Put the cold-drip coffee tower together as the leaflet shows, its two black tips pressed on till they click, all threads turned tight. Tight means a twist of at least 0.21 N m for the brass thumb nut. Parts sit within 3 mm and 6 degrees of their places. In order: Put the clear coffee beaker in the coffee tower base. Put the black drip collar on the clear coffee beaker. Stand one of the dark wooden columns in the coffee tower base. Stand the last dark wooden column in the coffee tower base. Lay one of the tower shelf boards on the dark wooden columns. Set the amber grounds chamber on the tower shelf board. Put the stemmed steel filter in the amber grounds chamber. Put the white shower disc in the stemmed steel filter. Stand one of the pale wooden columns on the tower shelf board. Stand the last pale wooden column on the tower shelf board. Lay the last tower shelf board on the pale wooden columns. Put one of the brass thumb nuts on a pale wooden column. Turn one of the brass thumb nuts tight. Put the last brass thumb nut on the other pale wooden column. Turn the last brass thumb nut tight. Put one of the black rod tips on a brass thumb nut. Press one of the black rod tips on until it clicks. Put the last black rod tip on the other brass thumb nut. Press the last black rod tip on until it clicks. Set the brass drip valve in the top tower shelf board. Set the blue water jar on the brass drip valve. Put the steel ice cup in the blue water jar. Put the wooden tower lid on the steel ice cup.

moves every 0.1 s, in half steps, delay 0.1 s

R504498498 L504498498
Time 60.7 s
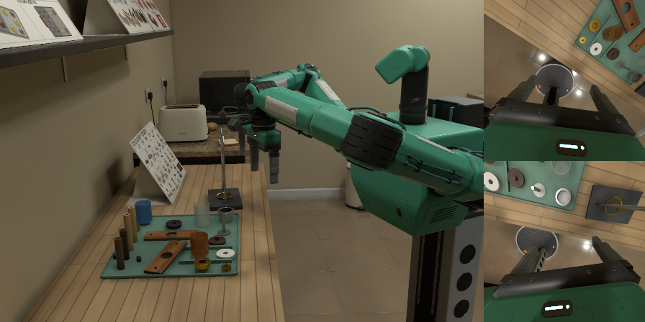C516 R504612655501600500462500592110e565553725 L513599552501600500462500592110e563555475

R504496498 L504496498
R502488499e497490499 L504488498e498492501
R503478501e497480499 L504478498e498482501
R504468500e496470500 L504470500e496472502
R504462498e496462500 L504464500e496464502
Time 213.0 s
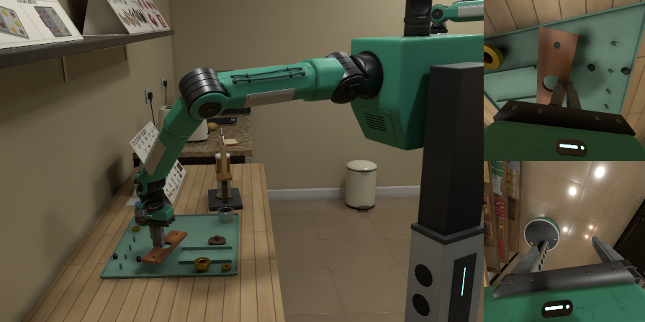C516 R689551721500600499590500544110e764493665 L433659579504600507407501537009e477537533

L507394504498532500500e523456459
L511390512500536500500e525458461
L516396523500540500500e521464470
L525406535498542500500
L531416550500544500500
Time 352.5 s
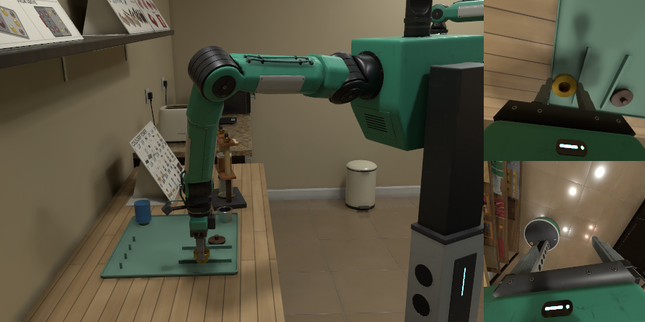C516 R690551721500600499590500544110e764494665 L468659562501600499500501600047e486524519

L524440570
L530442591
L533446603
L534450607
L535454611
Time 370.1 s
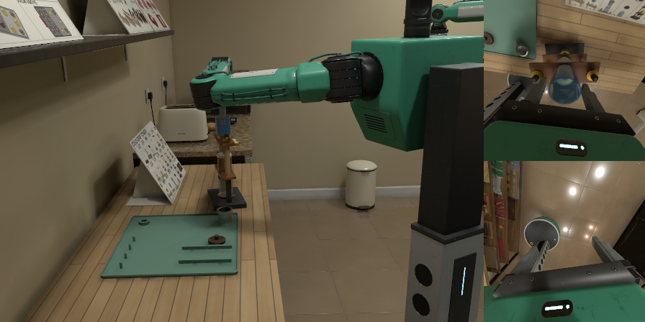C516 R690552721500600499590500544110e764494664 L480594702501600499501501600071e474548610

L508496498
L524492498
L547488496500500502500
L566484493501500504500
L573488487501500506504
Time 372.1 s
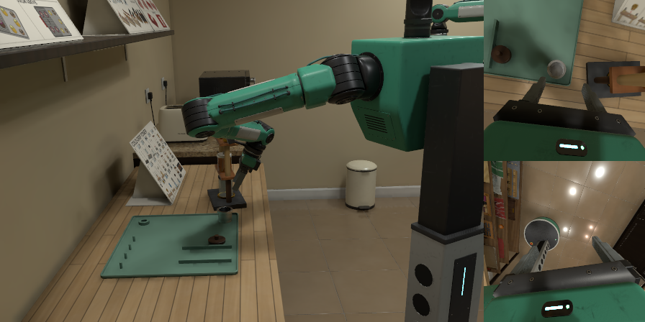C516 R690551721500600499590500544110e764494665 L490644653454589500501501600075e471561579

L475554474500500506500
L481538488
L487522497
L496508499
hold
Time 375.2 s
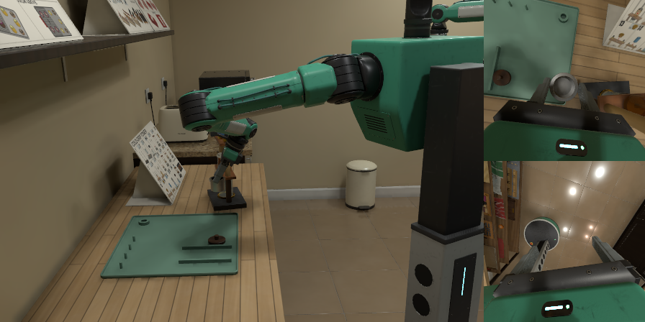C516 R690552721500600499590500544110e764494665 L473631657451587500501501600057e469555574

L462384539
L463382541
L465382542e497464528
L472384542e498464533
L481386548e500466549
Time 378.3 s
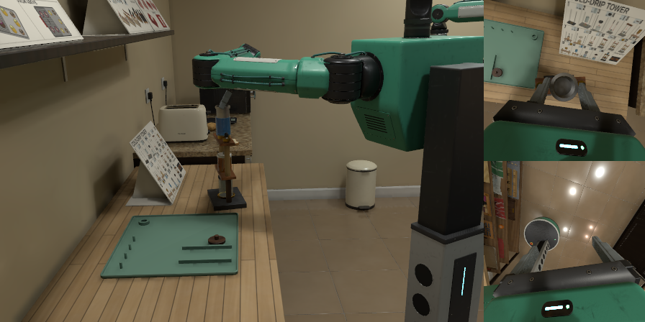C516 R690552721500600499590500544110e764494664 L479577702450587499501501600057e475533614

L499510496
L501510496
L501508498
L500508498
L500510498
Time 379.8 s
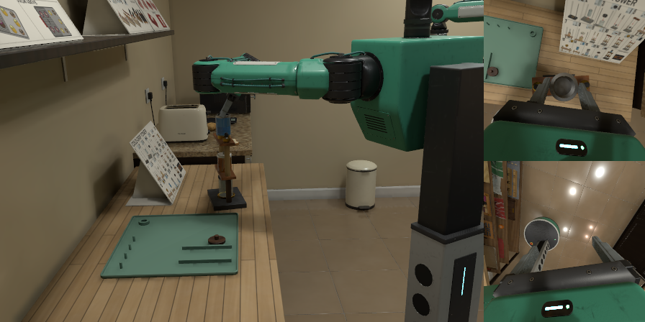C516 R690552721500600499590500544110e764494664 L479586702450587500501501600057e475537614

L500502498500500500514
hold
hold
hold
L505490497
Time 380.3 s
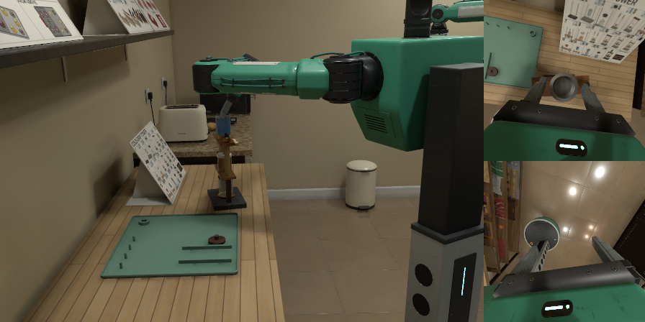C516 R690552721500600499590500544110e764494665 L479586702450587500501501600071e475537614

L517478496
L531466492e504484509
L543456489e504478509
L540456479e503474505
L526466466e497466488
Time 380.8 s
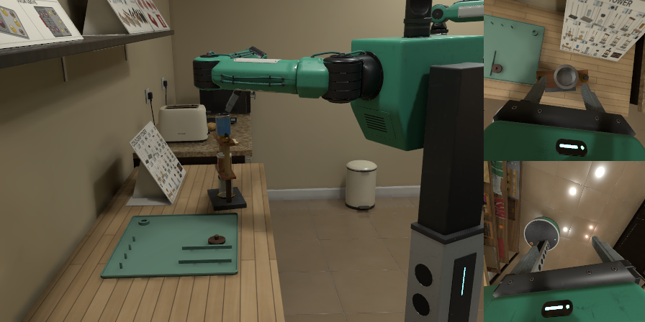C516 R690551721500600499590500544110e764494665 L487578701450587500501501600071e476534615

L507484449500500500460e490472470
L489500435500500500460e481494449
L479524419500500500465e477512434
L478546407e475518420
L483562401
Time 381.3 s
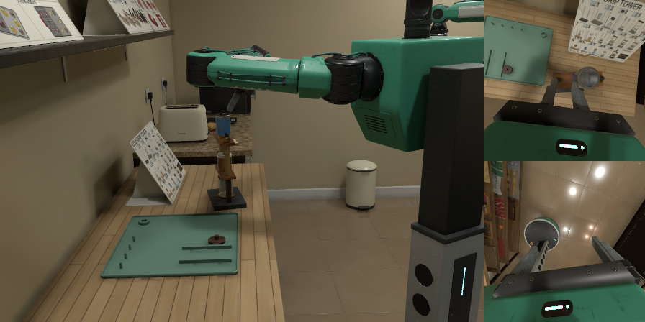C516 R690552721500600499590500544110e764495664 L486579684450586500501501600030e472530604

L487572400
L491582401
L494586404
L496586406
L496588406e500520419
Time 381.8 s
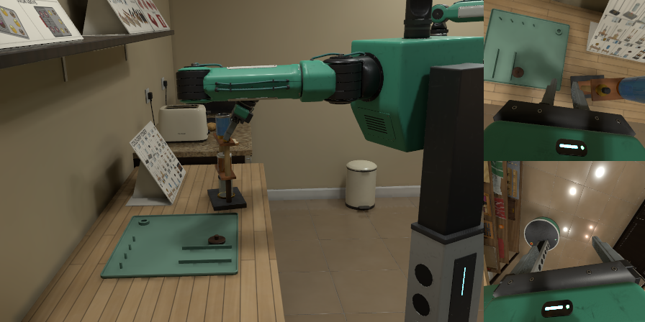C516 R690551721500600499590500544110e764495665 L484600658450587500501500600030e468538579

L497586408e503514423
L498586405e509514430
L498586405
L496586406
L497588408
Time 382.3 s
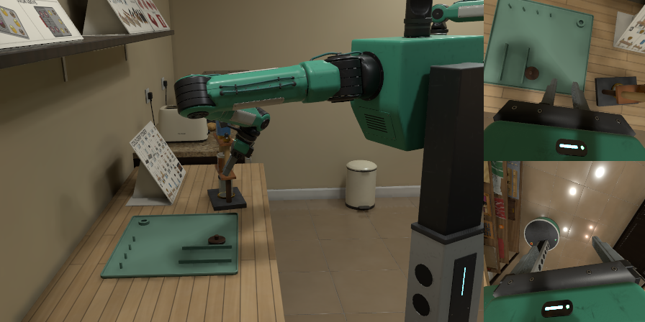C516 R690551721500600499590500544110e764494665 L483625632450587500501500600030e470543558

L497586408
L495584410
L495584415
L490580428
L485570448
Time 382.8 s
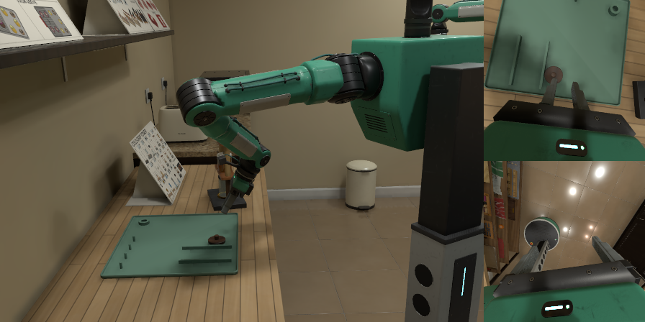C516 R690551721500600499590500544110e764494665 L482648608450587500501501600030e473545544

L484556469
L484540487
L489522497
L496508499
hold
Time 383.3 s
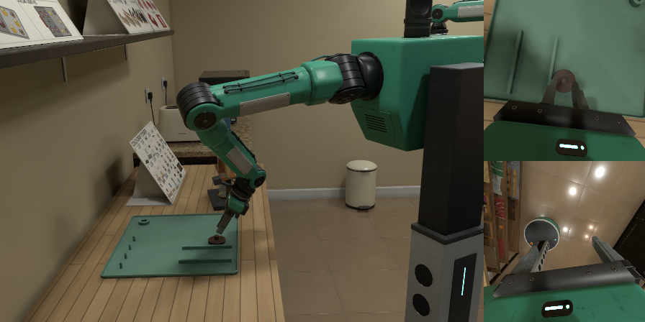C516 R690552721500600499590500544110e764494665 L478660602450587500501501600030e473548545

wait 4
L502498500
hold
L502498500
hold
hold
L496508499
L490516501
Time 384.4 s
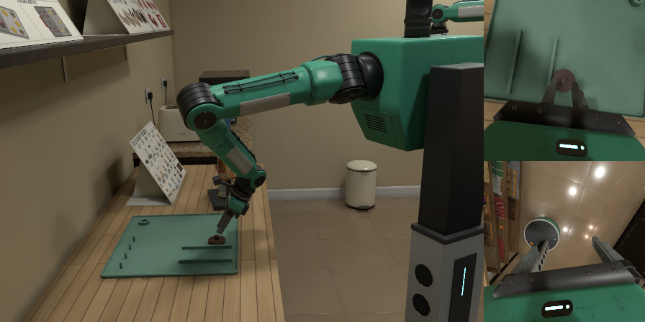C516 R690551721500600499590500544110e764494665 L478660603450587500501501600030e473548545

L487522499
L487522499
L491518498e496506517
L495512497
L496504499
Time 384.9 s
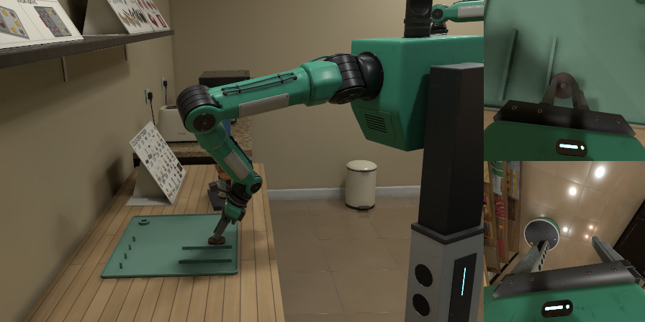C516 R690552721500600499590500544110e764494665 L475666603450587500501501600030e472550548

L500500498500500500470
hold
hold
hold
hold
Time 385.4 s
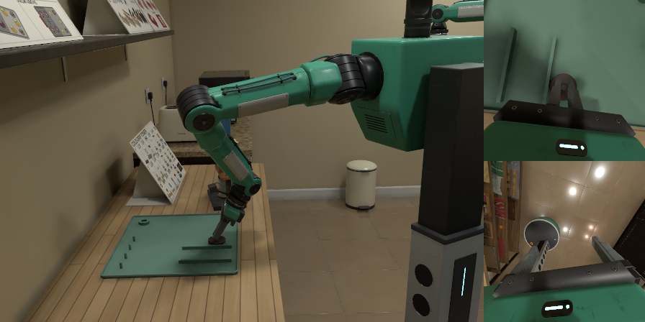C516 R690551721500600499590500544110e764494665 L475667603450587500501501600014e472550549

L501496498
L501490498
L500482498
L500476498
L502462500
L502446500
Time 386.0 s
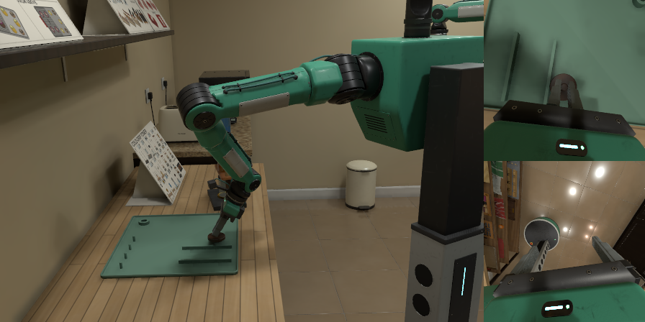C516 R690551721500600499590500544110e764494665 L475662603450587500501501600014e473548546

L501428504
L501412512
L503400528
L504396547
L504400565
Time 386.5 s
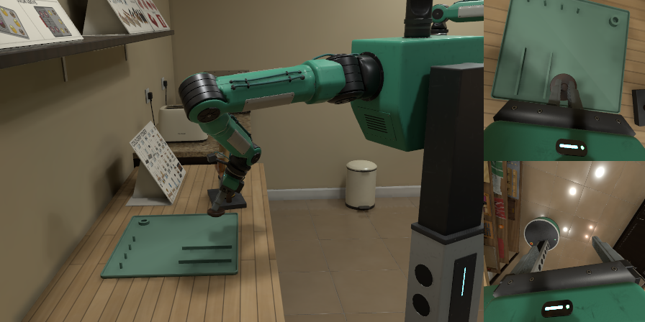C516 R690551721500600499590500544110e764494665 L475640608450587500501500600014e476541536

L505408577
L506416587
L506420594
L507422597e473496588
L506426596e478492592
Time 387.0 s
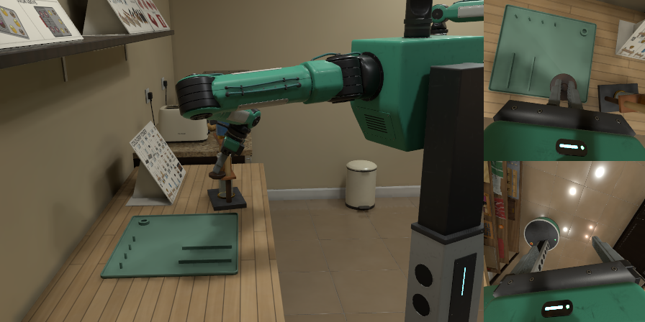C516 R690552721500600499590500544110e764494665 L476616631451587500501501600014e472541546

L506424596e483490595
L508428595
L508426597500500500500
L508426597
L506424597
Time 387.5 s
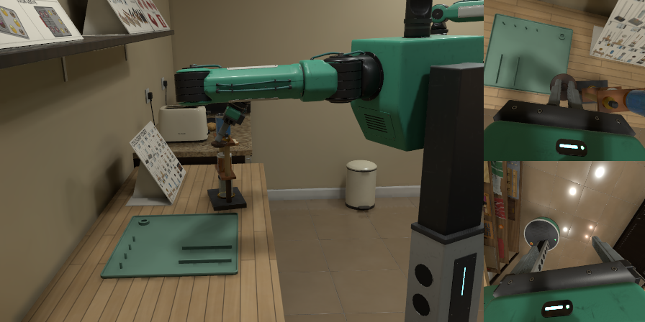C516 R690551721500600499590500544110e764494665 L477596658451587499501501600014e468538571

L506426596e508472595
L507426593e514464595
L507426593
L506434587
L504444581
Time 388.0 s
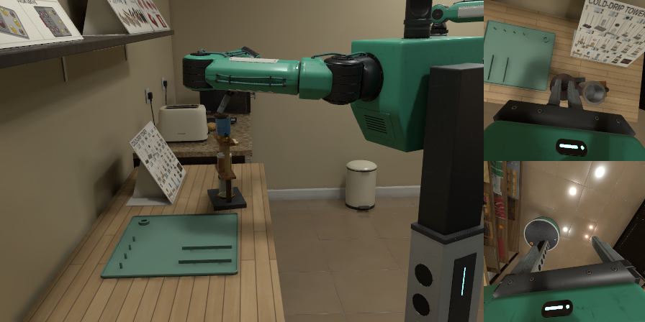C516 R690552721500600499590500544110e764495665 L478577686450587499501501600014e470531597

L503464569
L504482555
L501504537
L501520520
L500528508
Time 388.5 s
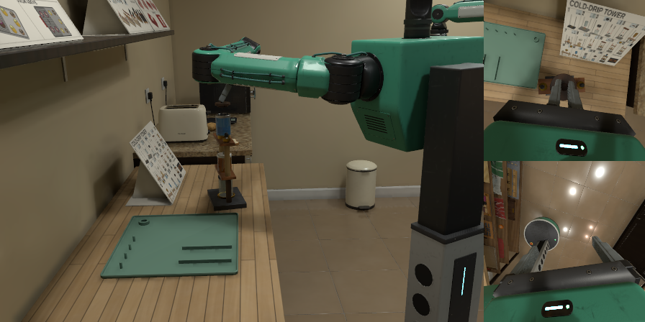C516 R690552722500600499590500544110e764495664 L479572702450587499501501600014e475528613

L498528500e501506504
L499518496
hold
hold
hold
hold
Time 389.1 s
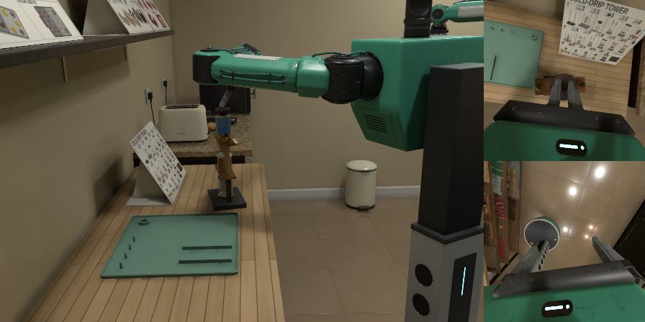C516 R690552721500600499590500544110e764494664 L479577702450587500501501600014e476530614

hold
L499498496
L499498494
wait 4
L500502498
L501504498
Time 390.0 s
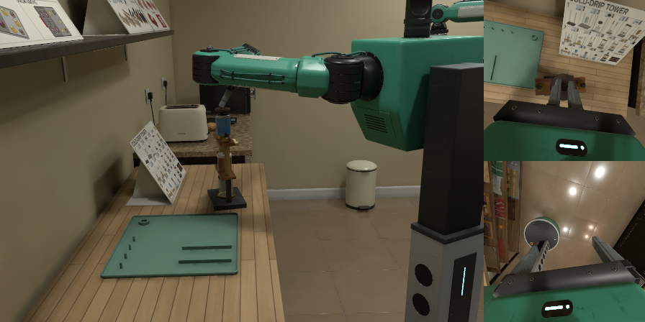C516 R690552721500600499590500544110e764494665 L479577702450587500501501600014e476530614

L501504496
L499504496
L499506496
L499508496
L500508498
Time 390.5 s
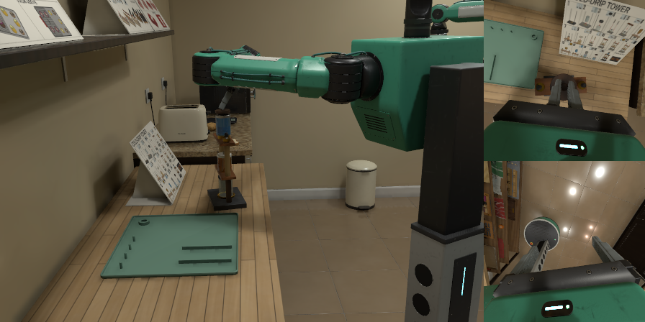C516 R690552721500600499590500544110e764494665 L479579702450587500501501600014e475530614

L501508498
L501508498
L499506496
L499502496
hold
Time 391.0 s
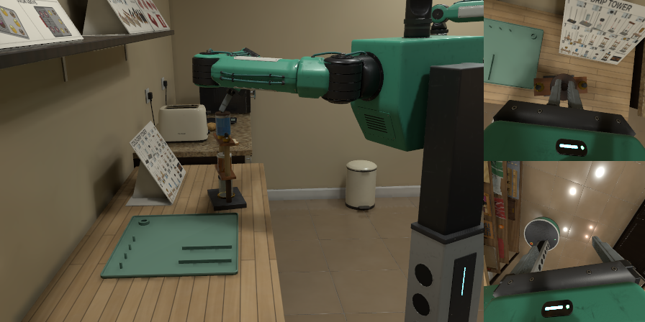C516 R690552721500600499590500544110e764494665 L479581702450587500501501600014e475532614

L500502498500500500500
hold
L499502496500500500513
hold
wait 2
L503492497
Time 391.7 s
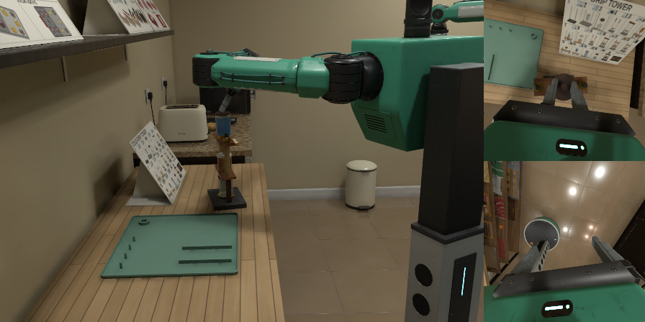C516 R690552721500600499590500544110e764494665 L479581702450587500501501600027e475532614

L510482498
L521470501
L533464506
L546468519500500500540
L558478533500500500540e529488555
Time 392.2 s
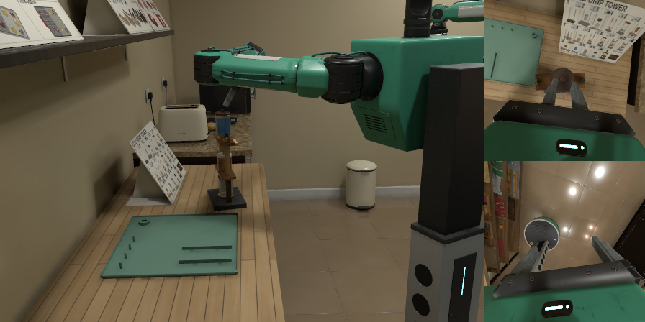C516 R690551721500600499590500544110e764494665 L484575703450587500501501600027e476530616

L565488545500500500540e537482565
L567498553500500500540e545472569
L562504550500500500532e546478567
L552506542e542494557
L539506531
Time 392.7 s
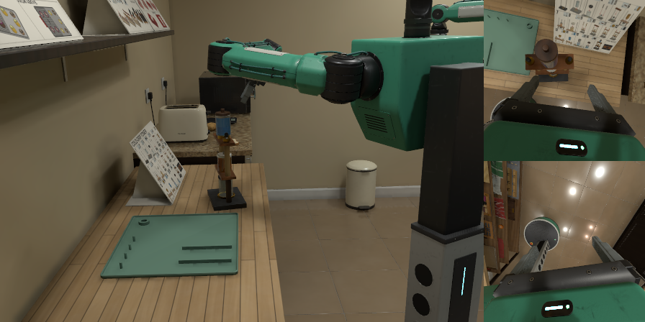C516 R690552722500600499590500544110e764494665 L501574717450586499501501600100e486524632

L526504520
L515502511
hold
hold
hold
